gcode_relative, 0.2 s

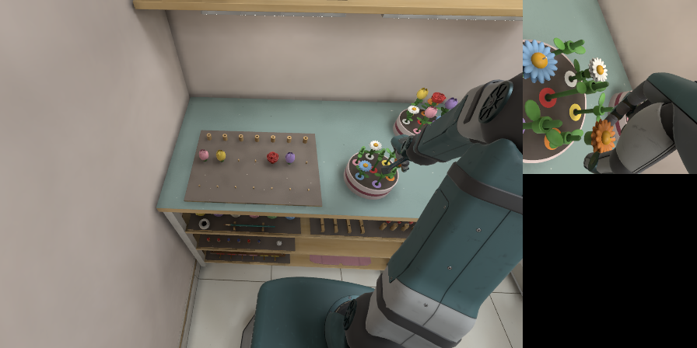R 558 -185 153, 6 -40 -91, 99 16 0, 25, tips 15 19 125, 15 74 126, 7 44 71. Camera 11 183 790, 56 8 -82, 14 -99 0

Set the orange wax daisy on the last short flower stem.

G91 G1 X0.0 Y0.0 Z-8.9 A0.0 B0.0 C0.0 S9.9
